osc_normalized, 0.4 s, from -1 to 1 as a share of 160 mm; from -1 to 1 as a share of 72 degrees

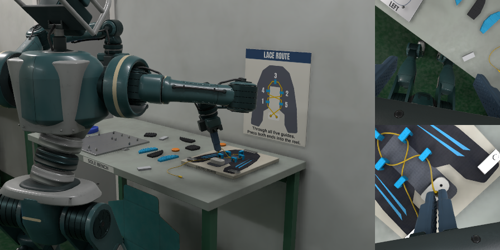R 405 -376 80, 13 -22 -97, -84 -55 1, 5. L 352 5 288, 0 0 -100, 0 -100 0, 110. Base. Camera -1119 -823 544, 91 34 -23, 35 -94 0

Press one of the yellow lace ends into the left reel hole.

[0.023, 0.106, -0.039, -0.230, -0.156, 0.046, 1.00, 0.000, 0.000, 0.000, 0.000, 0.000, 0.000, -1.00, 0.000, 0.000, 0.000]
